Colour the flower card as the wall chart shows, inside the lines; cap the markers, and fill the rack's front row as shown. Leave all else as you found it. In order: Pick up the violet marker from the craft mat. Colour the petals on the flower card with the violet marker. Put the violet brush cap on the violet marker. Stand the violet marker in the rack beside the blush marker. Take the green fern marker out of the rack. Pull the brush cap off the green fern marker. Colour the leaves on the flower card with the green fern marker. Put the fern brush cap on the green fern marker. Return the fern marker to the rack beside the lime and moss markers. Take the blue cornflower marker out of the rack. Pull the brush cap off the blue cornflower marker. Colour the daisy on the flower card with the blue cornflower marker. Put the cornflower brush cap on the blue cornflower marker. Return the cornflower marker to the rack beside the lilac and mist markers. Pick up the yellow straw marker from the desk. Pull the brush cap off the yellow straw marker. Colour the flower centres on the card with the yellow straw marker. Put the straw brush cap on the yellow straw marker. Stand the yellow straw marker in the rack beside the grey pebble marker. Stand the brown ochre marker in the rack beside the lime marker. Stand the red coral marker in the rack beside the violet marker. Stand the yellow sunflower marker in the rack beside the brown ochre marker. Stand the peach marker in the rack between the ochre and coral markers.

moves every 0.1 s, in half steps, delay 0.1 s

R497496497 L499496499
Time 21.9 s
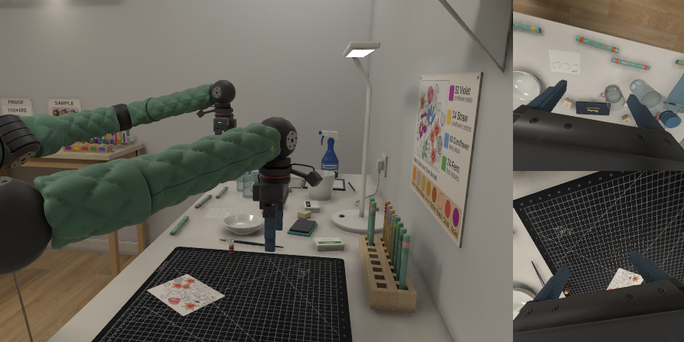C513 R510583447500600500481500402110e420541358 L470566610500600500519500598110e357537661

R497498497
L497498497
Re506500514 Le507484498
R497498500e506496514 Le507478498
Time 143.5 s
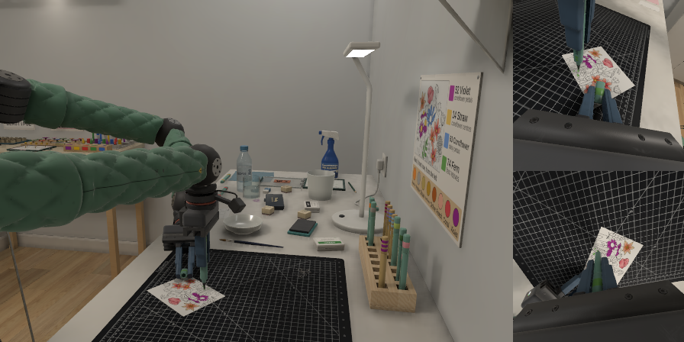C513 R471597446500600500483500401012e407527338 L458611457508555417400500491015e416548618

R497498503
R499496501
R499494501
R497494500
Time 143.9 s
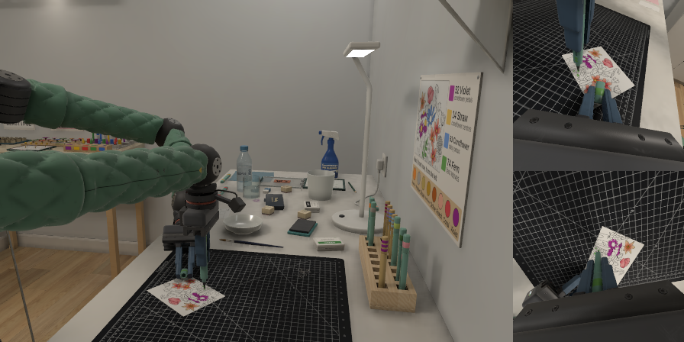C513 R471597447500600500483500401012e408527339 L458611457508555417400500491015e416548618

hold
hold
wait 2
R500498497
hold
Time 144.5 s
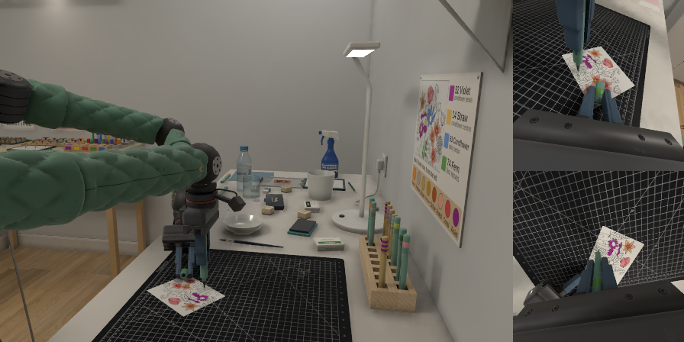C513 R471597447500600500483500401012e408527339 L458611457508555417400500491015e416548618

R499500499
R497502500
R497500503
R497498506
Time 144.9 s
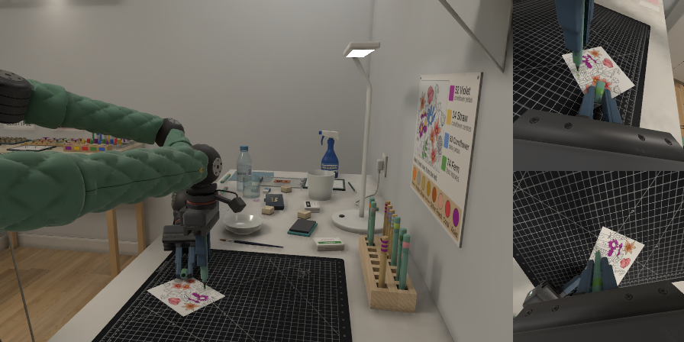C513 R471597447500600500483500401012e408527339 L458611457508555417400500491015e416548618

R497498500
R496498493
R496498490
R497498489
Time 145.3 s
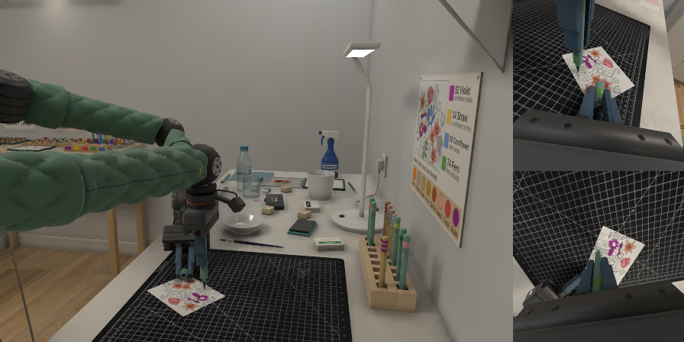C513 R471597447500600500483500401012e408527339 L458611457507555417400500491015e416548618

R498498490
R498498493
R500498497
R500498503
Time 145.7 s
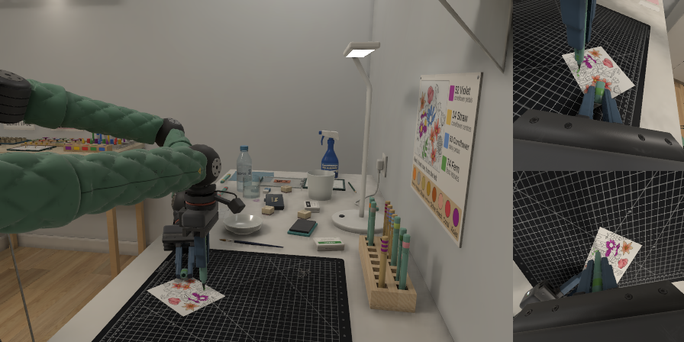C513 R471597446500600500483500401012e407528337 L458611457508555417400500491015e416548618

R500500508
R500498508
R499496504
R499494501
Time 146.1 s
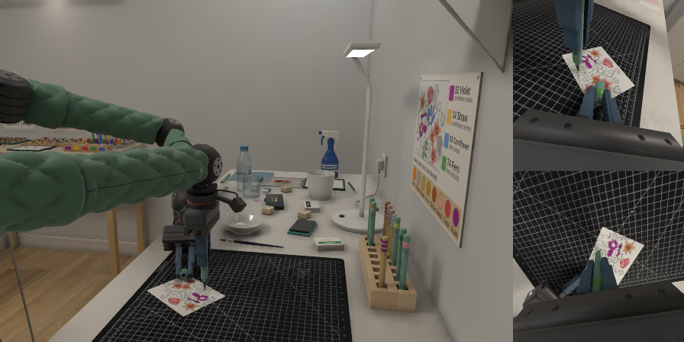C513 R471597447500600500483500401012e408528339 L458611457507555417400500491015e416548618

R503492500
R506494500
R506496500
R503498500
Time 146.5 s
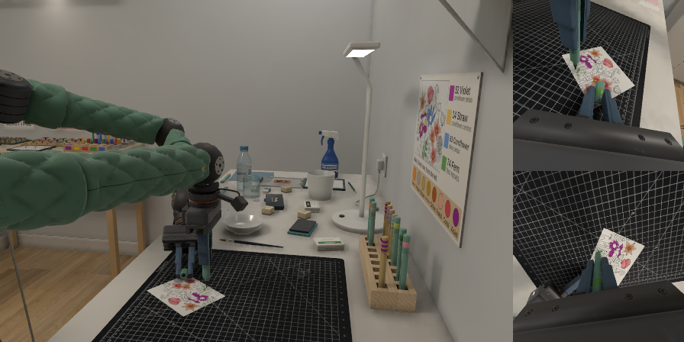C513 R472597447500600500483500401012e408527339 L458611457508555417400500491015e416548618

R499500499
R497502497
R500502494
R501500493
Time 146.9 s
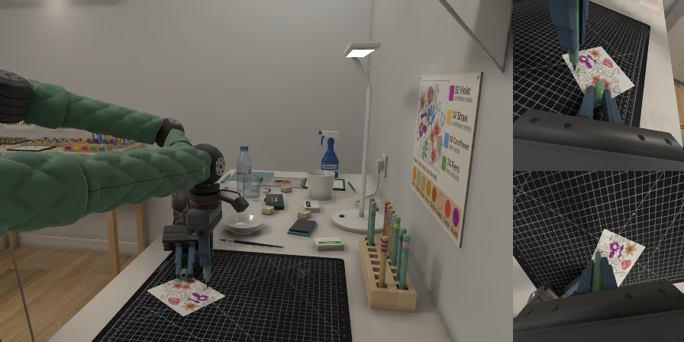C513 R473597447500600500483500401012e408528339 L458611457508555417400500491015e416548618

R501498496
R500498500
R499500504
R499498507
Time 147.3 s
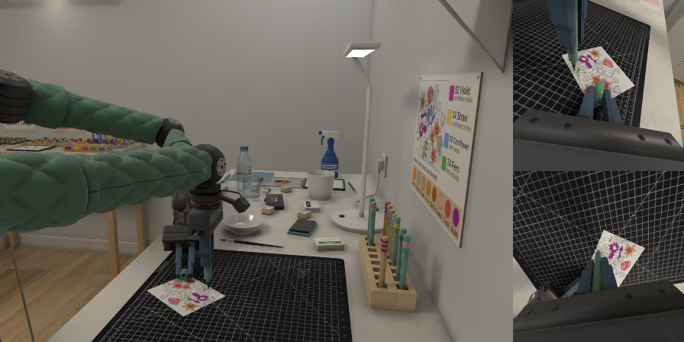C513 R473597447500600500483500401012e408528339 L458611457508555417400500491015e416548618

R497498509e509500514
R494498509
R494498503
R494500494
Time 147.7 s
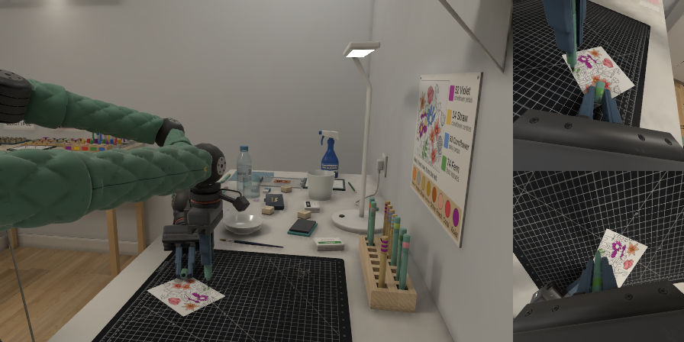C513 R473597449500600500483500401012e409527341 L458611457507555417400500491015e416548618

R496500490
R497498492
R498496493
R499494496
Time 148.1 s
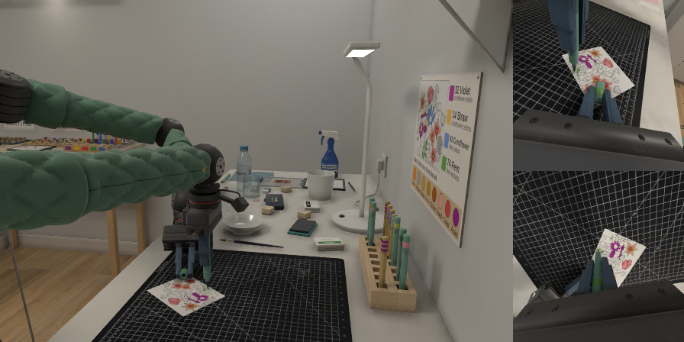C513 R473597447500600500483500401012e408527340 L458611457508555417400500491015e416548618

R499494499
hold
hold
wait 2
R492496503
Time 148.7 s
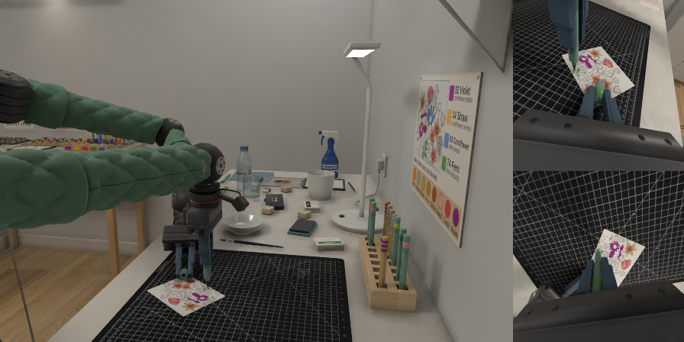C513 R473597447500600500483500401012e408527340 L458611457508555417400500491015e416548618

R487496507
R489498506
R493498504
R496500501
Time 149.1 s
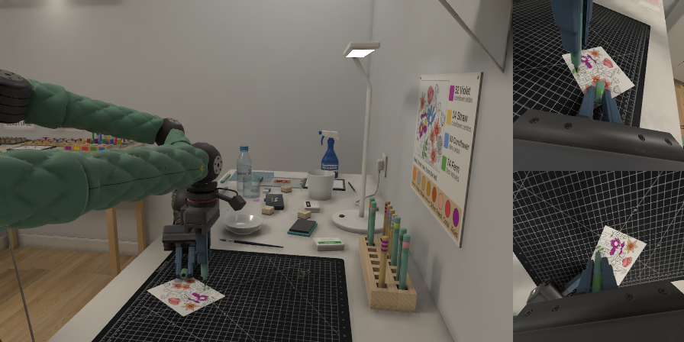C513 R471597449500600500483500401012e409527340 L458611457508555417400500491015e416548618

R497502500
R496502501
R494498506
R492500506
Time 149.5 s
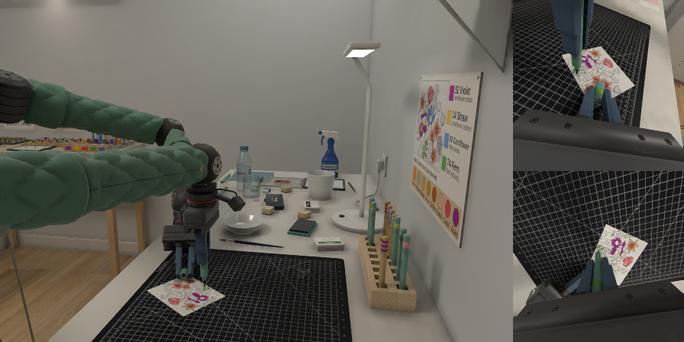C513 R471597449500600500483500401012e409527340 L458611457508555417400500491015e416548618

R492500506
R492498503
hold
R496500496
